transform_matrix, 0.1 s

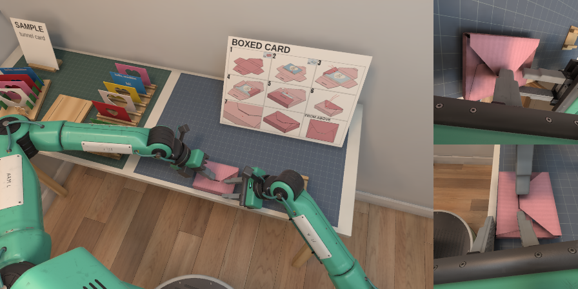R 482 -29 29, 0 80 -60, 98 12 16, 34. L 508 32 37, 4 -61 -79, 0 -79 61, 0. Base. Camera 141 -153 914, 47 20 -86, 29 -96 -6
right matrix: -0.202 0.979 0.004 0.482 0.593 0.119 0.796 -0.029 0.779 0.163 -0.605 0.029; gripper: 0.034
left matrix: 0.999 -0.002 0.044 0.508 0.026 -0.790 -0.612 0.032 0.036 0.613 -0.790 0.037; gripper: 0.000
base: 0.000 0.000 0.000

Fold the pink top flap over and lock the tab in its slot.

right matrix: -0.197 0.980 0.002 0.482 0.597 0.119 0.793 -0.029 0.777 0.157 -0.609 0.028
left matrix: 0.999 0.002 -0.032 0.509 -0.018 -0.790 -0.613 0.032 -0.027 0.613 -0.790 0.035
